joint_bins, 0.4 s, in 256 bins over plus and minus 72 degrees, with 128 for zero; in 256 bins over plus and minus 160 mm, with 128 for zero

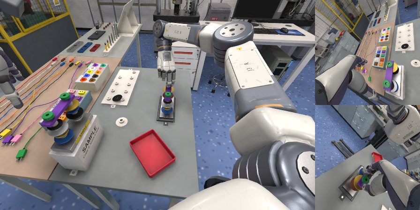R joints 103 44 -119 50 -50 113 32, 542 -417 136, 0 1 -100, -89 46 0, 18, tips 16 31 124, 24 63 125, 6 64 125, -9 40 62, -21 39 56. L joints 105 29 -72 106 73 -101 73, 524 64 328, 0 0 -100, -100 0 0, 96, tips 15 12 123, 21 -106 124, 4 -106 125, -13 -107 122, -28 -104 102. Torso joints 603. Base. Head -36 45. Camera 117 -47 538, 58 -42 -70, -58 -81 0

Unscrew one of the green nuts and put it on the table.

138 126 120 157 91 125 65 8 128 128 128 128 127 128 128 128 128 128 128 126 128 129 126 128 128 128 128 128 128 128 255 128 128 128 128 128 128 128 128 128 128 128 128 128 128 128 128 128 128 128 128 128
